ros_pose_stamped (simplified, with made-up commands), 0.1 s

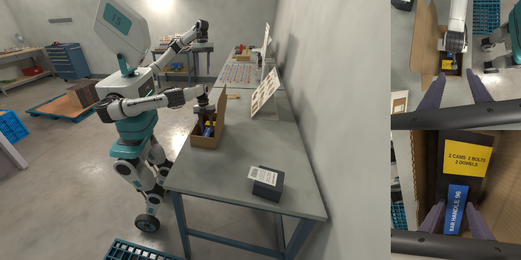R 465 47 49, 13 -22 -97, 98 -14 16, 50. L 431 210 368, 3 -36 -93, -100 -7 0, 50. Base. Camera 575 -887 699, -16 81 -57, 99 15 -6
right_pose: {position: {x: 0.4650, y: 0.0475, z: 0.0489}, orientation: {x: 0.754, y: 0.644, z: -0.022, w: 0.124}}
right_gripper: {position: 0.0504}
left_pose: {position: {x: 0.4308, y: 0.2105, z: 0.3680}, orientation: {x: 0.717, y: -0.672, z: 0.136, w: 0.125}}
left_gripper: {position: 0.0496}
base: {forward: 0.0000, left: 0.0000, turn_left: 0.000}

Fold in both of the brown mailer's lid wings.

right_pose: {position: {x: 0.4650, y: 0.0475, z: 0.0839}, orientation: {x: 0.754, y: 0.644, z: -0.023, w: 0.123}}
left_pose: {position: {x: 0.4661, y: 0.2294, z: 0.3352}, orientation: {x: 0.705, y: -0.690, z: 0.119, w: 0.115}}
base: {forward: 0.0001, left: 0.0000, turn_left: 0.000}
